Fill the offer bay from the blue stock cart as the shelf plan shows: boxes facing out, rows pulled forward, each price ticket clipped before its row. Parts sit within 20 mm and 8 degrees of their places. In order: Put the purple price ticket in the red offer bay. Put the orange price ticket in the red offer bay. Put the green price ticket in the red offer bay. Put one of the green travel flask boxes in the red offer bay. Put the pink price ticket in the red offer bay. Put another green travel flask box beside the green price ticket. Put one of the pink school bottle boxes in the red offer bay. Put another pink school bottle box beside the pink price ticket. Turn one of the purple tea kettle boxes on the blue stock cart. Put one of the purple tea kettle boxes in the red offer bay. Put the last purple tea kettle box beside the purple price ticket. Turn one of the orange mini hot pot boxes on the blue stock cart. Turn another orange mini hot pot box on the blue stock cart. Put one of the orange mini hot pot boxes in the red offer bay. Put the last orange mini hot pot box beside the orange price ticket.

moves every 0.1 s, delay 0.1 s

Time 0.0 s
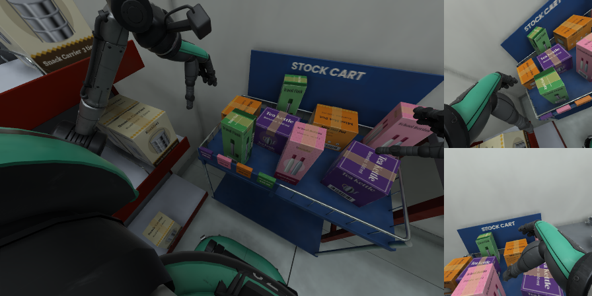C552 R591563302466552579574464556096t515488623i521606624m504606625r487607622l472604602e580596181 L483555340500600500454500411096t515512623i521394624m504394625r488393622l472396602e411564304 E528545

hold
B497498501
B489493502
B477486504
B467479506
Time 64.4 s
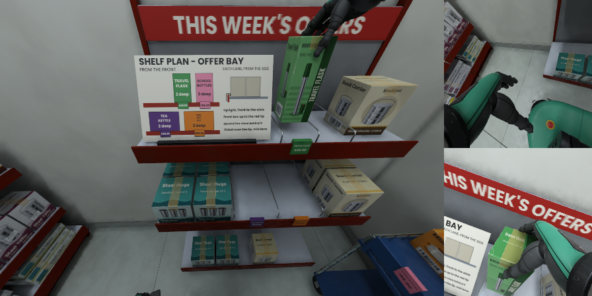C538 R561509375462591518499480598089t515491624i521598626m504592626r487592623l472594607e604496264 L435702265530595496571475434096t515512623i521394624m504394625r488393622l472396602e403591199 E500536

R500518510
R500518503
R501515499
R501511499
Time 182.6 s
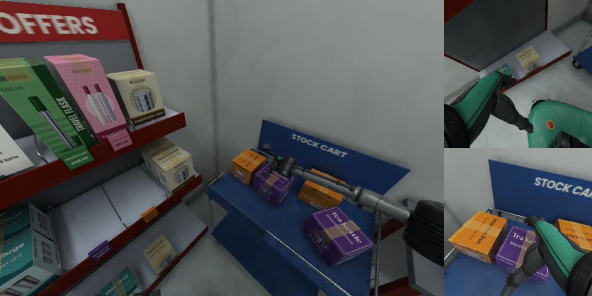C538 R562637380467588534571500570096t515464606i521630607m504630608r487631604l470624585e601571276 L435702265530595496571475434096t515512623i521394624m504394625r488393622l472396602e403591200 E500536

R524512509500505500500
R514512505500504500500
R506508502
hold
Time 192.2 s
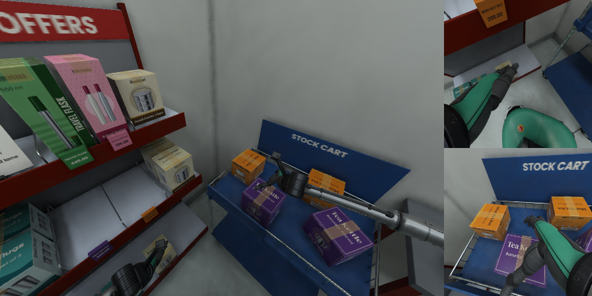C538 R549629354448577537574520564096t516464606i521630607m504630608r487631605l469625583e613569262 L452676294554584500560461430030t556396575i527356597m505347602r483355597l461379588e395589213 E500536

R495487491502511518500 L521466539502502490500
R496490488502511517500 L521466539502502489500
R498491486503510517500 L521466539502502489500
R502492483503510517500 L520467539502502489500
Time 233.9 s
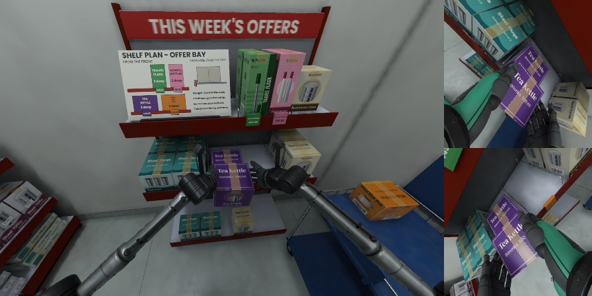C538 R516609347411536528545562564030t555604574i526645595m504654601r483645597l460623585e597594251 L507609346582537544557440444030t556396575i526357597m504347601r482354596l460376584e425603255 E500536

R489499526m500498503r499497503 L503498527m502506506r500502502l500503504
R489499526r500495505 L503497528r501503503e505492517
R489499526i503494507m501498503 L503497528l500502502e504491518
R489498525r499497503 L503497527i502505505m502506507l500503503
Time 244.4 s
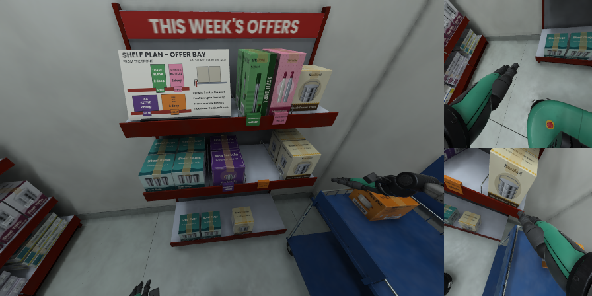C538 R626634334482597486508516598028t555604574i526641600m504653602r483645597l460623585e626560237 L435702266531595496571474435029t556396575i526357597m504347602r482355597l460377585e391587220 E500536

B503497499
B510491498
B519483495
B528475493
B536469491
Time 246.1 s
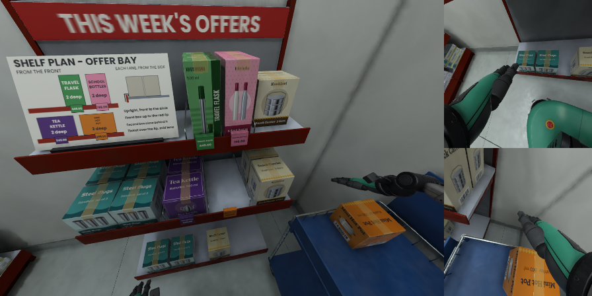C538 R626634334482597485508516598028t555604574i526641600m504653602r483645597l460623585e625560236 L434702265531595496571474435029t556396575i526357597m504347602r482355597l460377585e391587219 E500536

hold
hold
R511504498501497498500
R522506493504494496500
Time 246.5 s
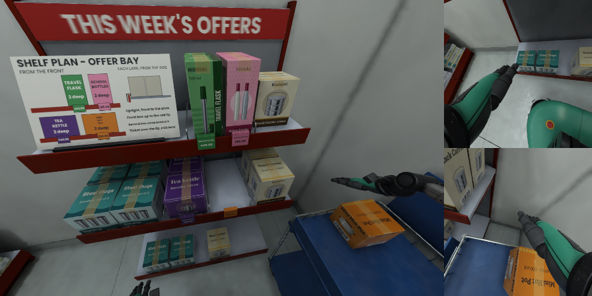C538 R626634334482597486508516598028t555604574i526641600m504653602r483645597l460623585e625560237 L434702265531595496571474435029t556396575i526357597m504347602r482355597l460377585e391587219 E500536

R535509488506492494500
R543512487507490492500
R546514487507489492500
R544514487507489493500
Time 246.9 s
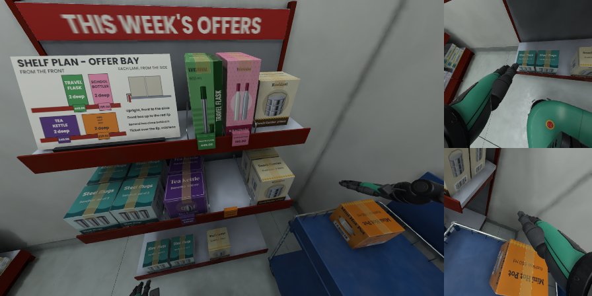C538 R639637331490599491498509600028t555604574i526641600m504653602r483645597l460623585e626560235 L435702266531595496571474435029t556396575i526357597m504347602r482355597l460377585e392587220 E500536

R535511489506491494500
R524507492505494495500
R511503496
R504501499
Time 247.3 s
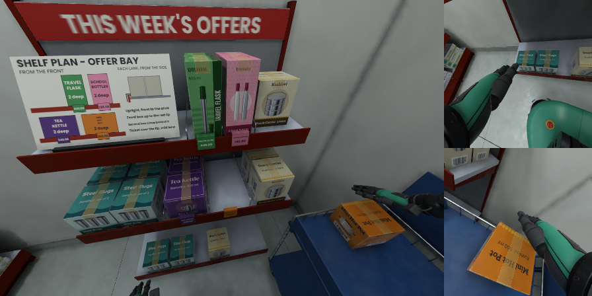C538 R653642327499600499486501599028t555604574i526641600m504653602r483645597l460623585e624566234 L434702266531595496571474435029t556396575i526357597m504347602r482355597l460377585e391587220 E500536

hold
hold
R500500500500499500500
hold
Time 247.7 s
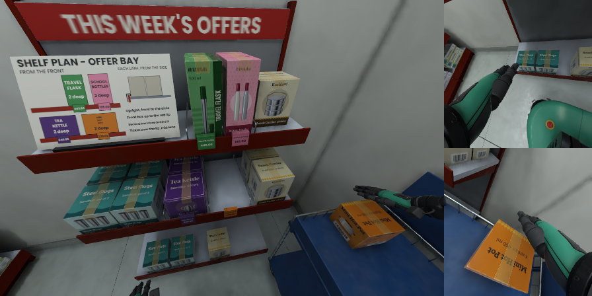C538 R654642327500600500486500599028t555604574i526641600m504653602r483645597l460623585e624566234 L435702266531595496571474435029t556396575i526357597m504347602r482355597l460377585e391587220 E500536

hold
hold
Rt504498501i500502498
Rt524479509i499500500m500497502r500499501
Rt529447526i496494505m500493504r501496503l502500500
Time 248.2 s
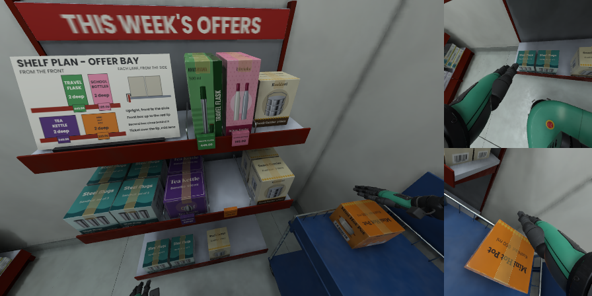C538 R654642327500600500485500599029t556603574i526641600m504653602r483645597l460623585e624566234 L435702266531595496571474435029t556396575i526357597m504347602r482355597l460377585e391587220 E500536

Rt509414538i495490507m500483506r503494504l505501499
Rt466398532i496493504m500482503r504489505l507502499
Rt435409510i498494502m500489500r504493503l507502498
Rt443443495m500495499l505501499
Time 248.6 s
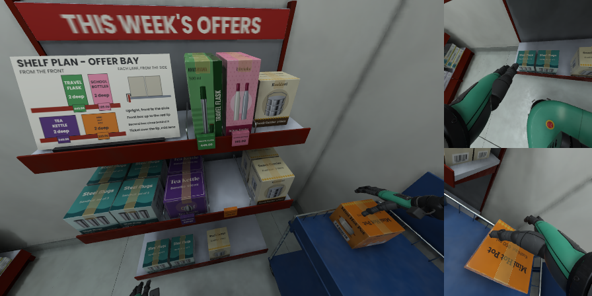C538 R654642327500600500485500599096t573522613i522633606m504636609r485638602l465624584e624566234 L435702266531595496571474435029t556396575i526357597m504347602r482355597l460377585e391587220 E500536

Rt467472489m500498500r501497501
Rt488490493
Rt498496495l501500500
Rt498499497
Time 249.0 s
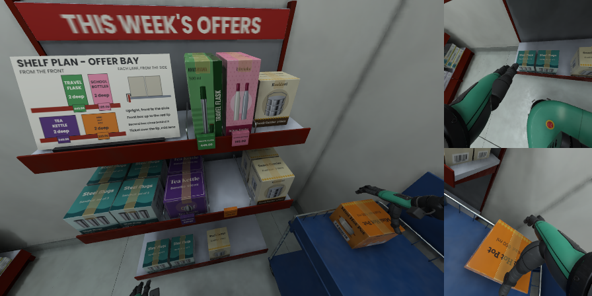C538 R654642327500600500485500599096t516464609i521630607m504631608r488631605l469625584e623566234 L435702266531595496571474435029t556396575i526357597m504347602r482355597l460377585e391587220 E500536

R500504500t499500499
R499512501500501500500t499500500
R498519501
R498521501
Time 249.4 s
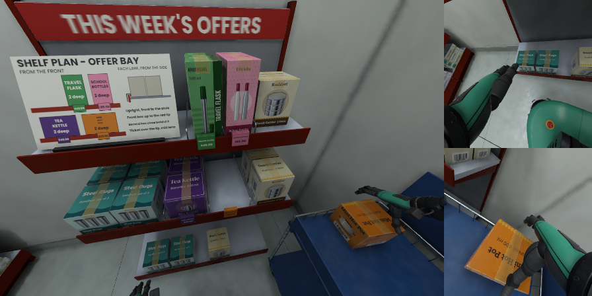C538 R654644327500600500485500599096t515464606i521630607m504631608r488631605l469625583e623568235 L435702266531595496571474435029t556396575i526357597m504347602r482355597l460377585e391587220 E500536

R499519501
R499517501
R499515500
R499512500
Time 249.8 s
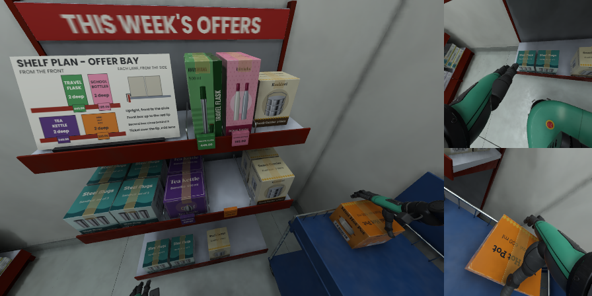C538 R654652327500600500486500599096t515464606i521630607m504631608r488631605l469625583e620573238 L435702266531595496571474435029t556396575i526357597m504347602r482355597l460377585e391587220 E500536

R499508500
R500505500
hold
hold
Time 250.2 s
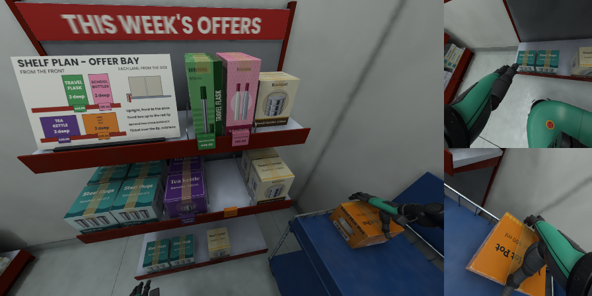C538 R654655327500600500486500599096t515463606i521630607m504631608r488631605l469625583e619575240 L435702266531595496571474435029t556396575i526357597m504347602r482355597l460377585e392587220 E500536

hold
Ri500497503m500496503r500496503l501498503
R499502500501500500500i500495505m500494505r500494505l501496505
hold
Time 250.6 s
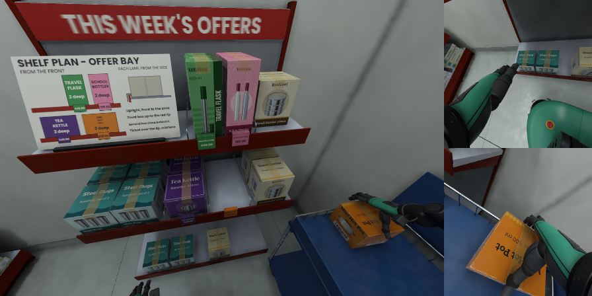C538 R654655327500600499486501599096t515463606i521628608m504629610r488629606l469624585e619575240 L435702266531595496571474435029t556396575i526357597m504347602r482355597l460377585e392587220 E500536

Ri500495504m500495504r500495504l501496504
Ri500495504m500495504r500495504l502496504
R500503500i500495504m500495504r500495504
R500503500i500500499m500495504r500495504l501498502
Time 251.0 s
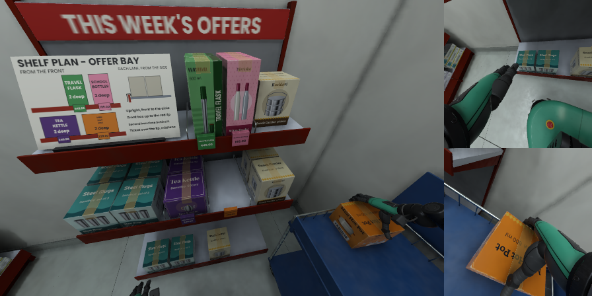C538 R654655327500600499486501599096t515463606i521623613m504622615r488622612l471619590e619575240 L435702266531595496571474435029t556396575i526357597m504347602r482355597l460377585e391587220 E500536

Rt500501501i500498501m500499500r500499500l500496504
Rt500505504i500495502m500499499r500498501l500495504
Ri500495503
R499503498500499500500r500499500
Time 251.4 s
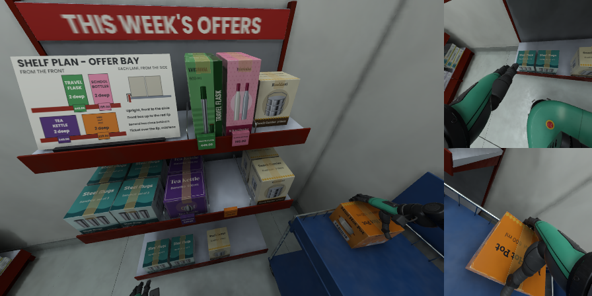C538 R654655327500600499486501599096t515464606i521622613m504621616r488622612l472614595e619575240 L435702266531595496571474435029t556396575i526357597m504347602r482355597l460377585e392587220 E500536

R494504492501495500500m500498501r500498501
R488505485501490500500
R483505478501486501500r500499500
R481506475501484501500
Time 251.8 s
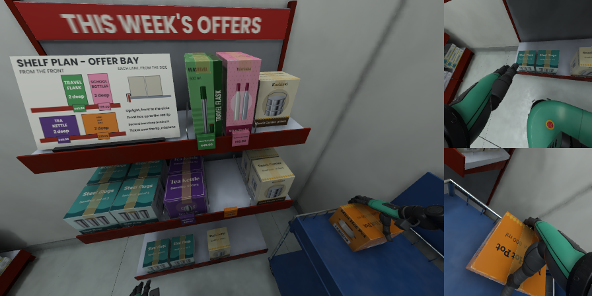C538 R651655324501600499477501597096t514464607i521623613m504622616r487622612l472613596e619574237 L435702266531595496571474435029t556396575i526357597m504347602r482355597l460377585e391587220 E500536

R480506474501483501500e504495480
R481506474501483501500
R481506474501482501500
R480506474501481501500
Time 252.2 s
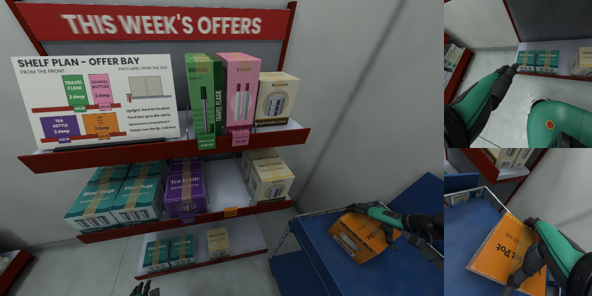C538 R644655315501600500456500590096t514464607i520623613m504622616r487622612l472613596e622572230 L435702266531595496571474435029t556396575i526357597m504347602r482355597l460377585e392587220 E500536

R480505473501481501500
R480505473500481502500
R481505474500480502500
R482505476500480502500t502503503m500497501
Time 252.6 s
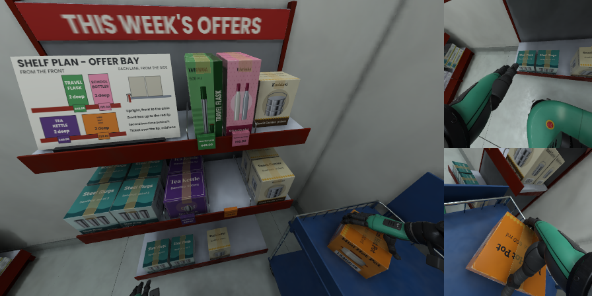C538 R636655306501600500434501575096t514464607i520623613m504622616r487622612l472613596e623570224 L435702266531595496571474435029t556396575i526357597m504347602r482355597l460377585e392587220 E500536

R483505477501480501500
R484505479501481502500
R486505480501481502500e501499498
R488505482500481502500
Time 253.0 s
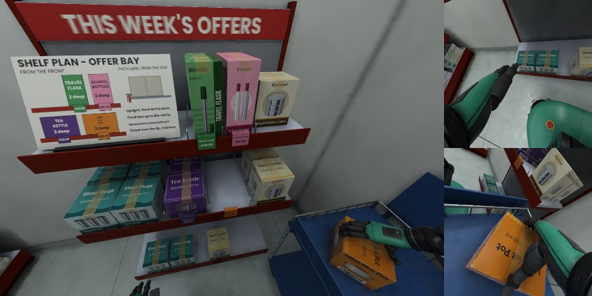C538 R630655299501600500417501556096t515464607i520623613m504622616r487622612l472613596e623568221 L435702266531595496571474435029t556396575i526357597m504347602r482355597l460377585e392587220 E500536

R489505482500480502500t501502501
R490505483500480502500
R491505485500480502500
R493505487500480502500t499503502i502495503m500498501
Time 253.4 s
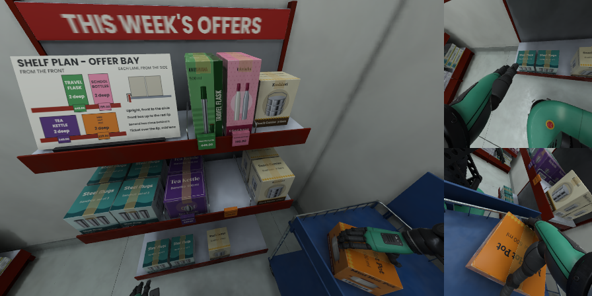C538 R626655293502600500405501532096t516463606i520623613m504621616r487621612l472613596e624567221 L435702266531595496571474435029t556396575i526357597m504347602r482355597l460377585e392587220 E500536

R494504489500480502500
R495504490499480502500t497503502r500501500
R495504491499479502500
R496504492500479502500t495504503i503493504m501500500
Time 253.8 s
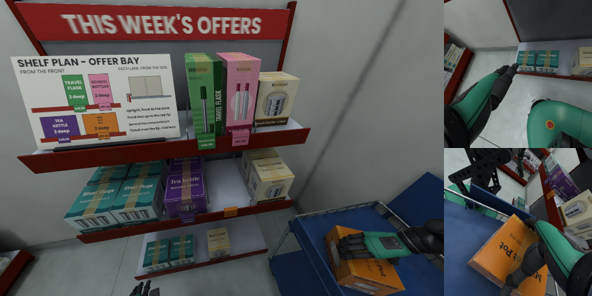C538 R624656290502600500400502508096t517463606i520624612m503620616r487622612l472613596e624567224 L435702266531595496571474435029t556396575i526357597m504347602r482355597l460377585e392587220 E500536

R497504493500479502500
R498504493499480502500
R500505492499483502500t495504502r500499501
R502505491499487502500
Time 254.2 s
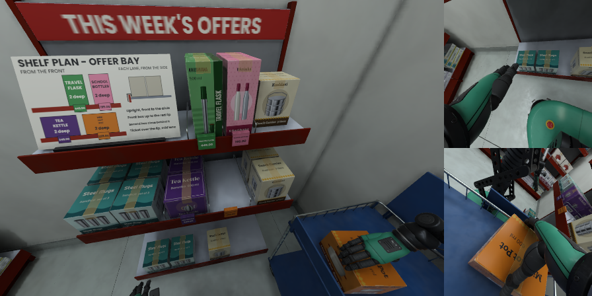C538 R623655287501600500402501482096t516463606i520624612m504621616r487622612l472613596e624568227 L435702266531595496571474435029t556396575i526357597m504347602r482355597l460377585e392587220 E500536

hold
Rt500506504i501494503m500498500r500498501
hold
Rt500507506i501493504m500498501r500498501
R501501500500500500500
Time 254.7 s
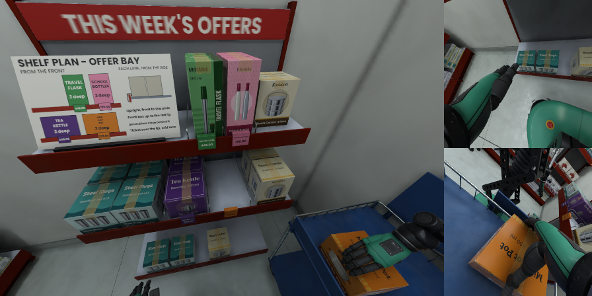C538 R624656286501600500403501475096t515463605i520624612m504621616r487620614l472613596e624568228 L435702266531595496571474435029t556396575i526357597m504347602r482355597l460377585e392587220 E500536

Rt500509507i501492504m500497501
Rt499505504i501494504m500498501
Rt500504502
hold
R500500500500500500500
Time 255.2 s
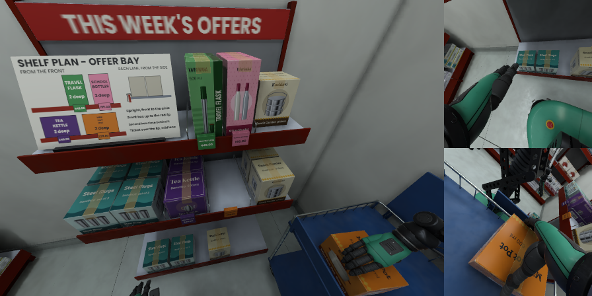C538 R624655286502600501403502476096t516464606i521625612m504621616r487619614l472613596e624567227 L435702266531595496571474435029t556396575i526357597m504347602r482355597l460377585e392587220 E500536

hold
R501501500
hold
Rt500503503i499494503m500499500l500499501
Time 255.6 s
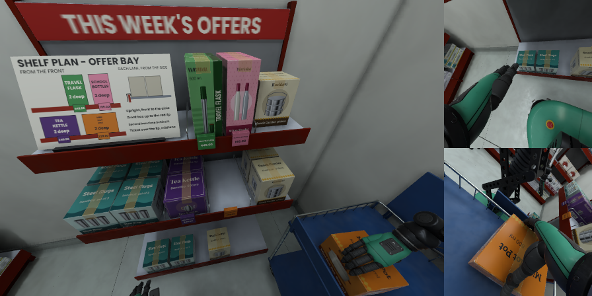C538 R624655286502600501403502476096t516464606i521624613m504620617r487619614l472613596e624567227 L435702266531595496571474435029t556396575i526357597m504347602r482355597l460377585e392587220 E500536

Rt500501501i499497501l500501500
Rt500500499i500501500m500501500l500501500
Rt500501500i500501499m500501499r500501499l500501499
Ri500502499m500502499r500502498l500501498
Rt500501501i500501498m500502498r500503498l501500499
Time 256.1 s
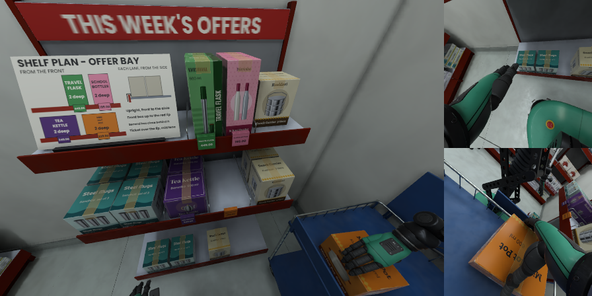C538 R624655286502600501403503476096t516463605i521626612m504622616r487619614l471614596e624567227 L435702266531595496571474435029t556396575i526357597m504347602r482355597l460377585e391587220 E500536

Ri500502498m500503497r500504497l500505495
Ri500502498l499505495
hold
hold
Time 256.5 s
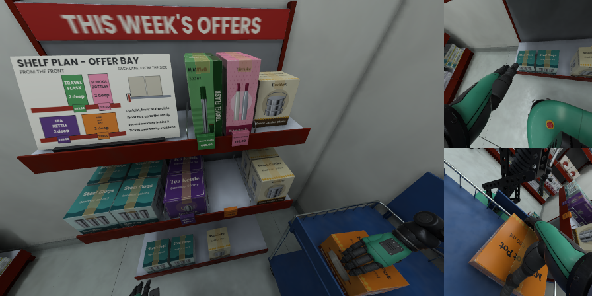C538 R624655286502600501403503476096t516463605i521628609m504625613r487624610l473614595e624567227 L435702266531595496571474435029t556396575i526357597m504347602r482355597l460377585e391587220 E500536

hold
Rt500502502
Rl500499500
Rl499502497
hold
hold
Rt500502501
hold
hold
hold
Rt500503502
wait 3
